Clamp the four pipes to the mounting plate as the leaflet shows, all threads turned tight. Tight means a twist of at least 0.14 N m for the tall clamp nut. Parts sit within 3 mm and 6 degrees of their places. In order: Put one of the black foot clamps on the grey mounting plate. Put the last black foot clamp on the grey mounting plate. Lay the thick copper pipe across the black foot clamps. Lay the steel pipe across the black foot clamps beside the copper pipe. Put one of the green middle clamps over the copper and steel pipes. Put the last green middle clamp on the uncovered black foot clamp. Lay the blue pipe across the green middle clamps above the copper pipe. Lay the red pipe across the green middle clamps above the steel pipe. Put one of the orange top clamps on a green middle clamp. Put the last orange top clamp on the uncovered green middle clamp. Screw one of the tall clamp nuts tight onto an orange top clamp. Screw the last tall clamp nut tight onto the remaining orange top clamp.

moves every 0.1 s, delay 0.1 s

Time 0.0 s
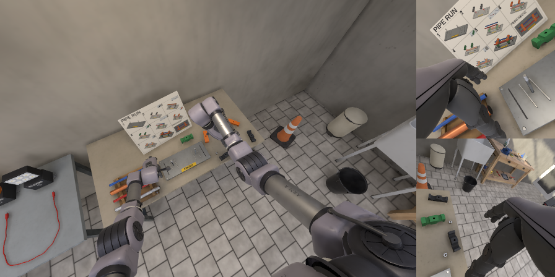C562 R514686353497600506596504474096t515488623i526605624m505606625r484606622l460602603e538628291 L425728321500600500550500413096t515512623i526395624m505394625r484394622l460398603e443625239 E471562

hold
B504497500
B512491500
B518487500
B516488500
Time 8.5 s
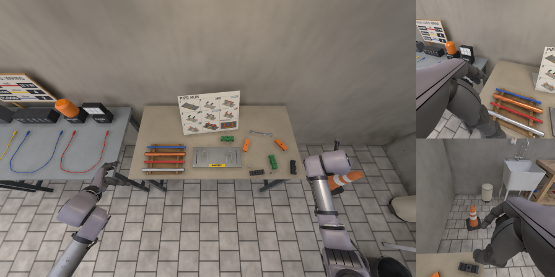C563 R644674314510586549594509467026t515518624i523575625m505544575r489540566l473537560e599641219 L406670293540585534565500424096t515512623i526395624m505394625r484394622l460398603e390626176 E500563

R500510500e500511500 L500510500e499510500
R500516500e501517500 L500516500e498516500
R500521500e500521500 L500521500e500521500
R500526500e499523500 L500526500e503525499
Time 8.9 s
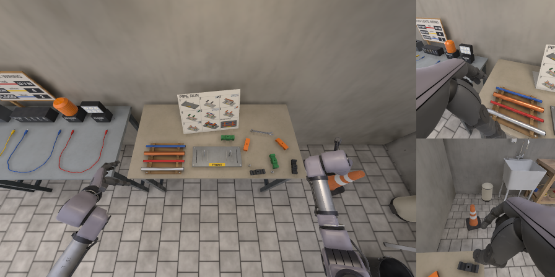C563 R644674315509586549594509467026t515518624i523575625m505544575r489540566l473537560e599641219 L406670293540585534565500424096t515512623i526395624m505394625r484394622l460398603e390626176 E500563

R500528500e498523500 L500528500e506527499
R500525500e499523500 L500526500e504526499
R500522500e500522500 L500523500e501523500
R500521500e500521500 L500521500e500521500
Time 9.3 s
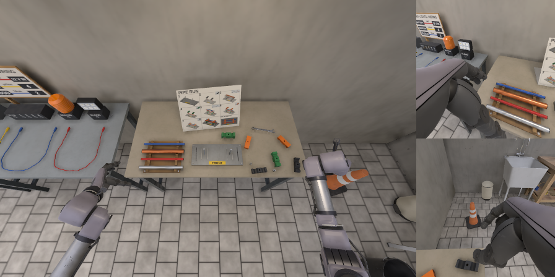C563 R644676315509586549594509467026t515518624i523575625m505544575r489540566l473537560e598640219 L405672293540585535565500424096t515512623i526395624m505394625r484394622l460398603e392627175 E500563

R500520500e500521500 L500520500e499520500
R500521500e500521500 L500520500e499521500
R500521500e501522500 L500520500e499521500
R500521500e500521500 L500521500e500521500
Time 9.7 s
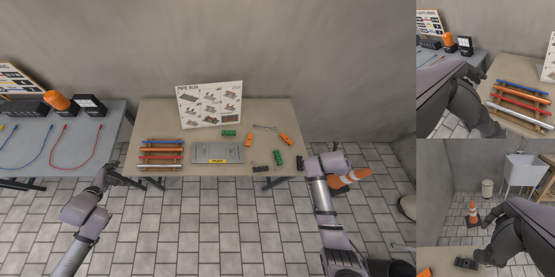C563 R644676314509586549594509467026t515518624i523575625m505544575r489540566l473537560e598642219 L405671293540585535565500424096t515512623i526395624m505394625r484394622l460398603e392628176 E500563

R500521501e500521500 L500522500e501522500
R500521500e500521501 L500521500e500521500
R500520500e501521500 L500520500e499521500
R500521500e500522500 L500521500e500522500
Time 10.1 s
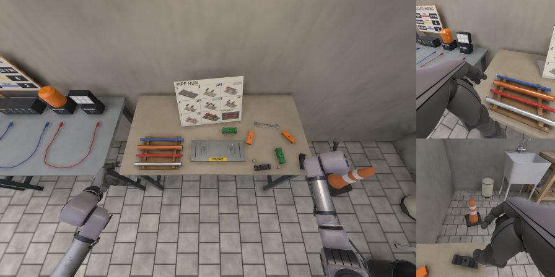C563 R644676315509586549594509467026t515518624i523575625m505544575r489540566l473537560e598642219 L405671293540585535565500424096t515512623i526395624m505394625r484394622l460398603e392628175 E500563

R500522500e500522500 L500523500e501523500
R500522500e500522500 L500522500e500522500
R500521500e500521500 L500521500e499521500
R500521500e500522500 L500521500e499521500
